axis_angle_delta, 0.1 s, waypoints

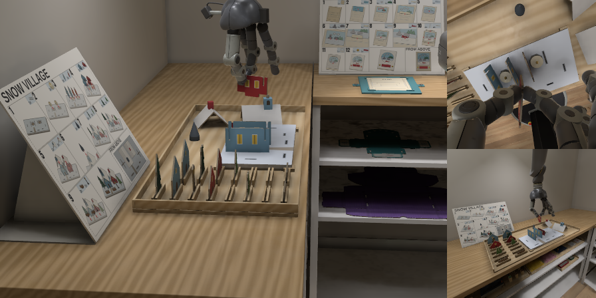R 593 -82 183, -1 -2 -100, -48 -88 2, 0, tips 0 -10 175, 30 95 176, 0 9 177, -30 95 176. Base. Camera 525 1552 531, 7 -95 -31, -100 -7 -2

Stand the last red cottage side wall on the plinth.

position: 0.8 -4.2 -2.2; rotation: -0.08 0.01 1.00 9.0; gripper: 0.0; thumb: 0.0 2.6 -1.5; index: 0.0 0.1 -0.1; middle: 0.0 -4.1 -2.8; ring: 0.0 0.0 0.0
base: 0.1 0.0 0.0
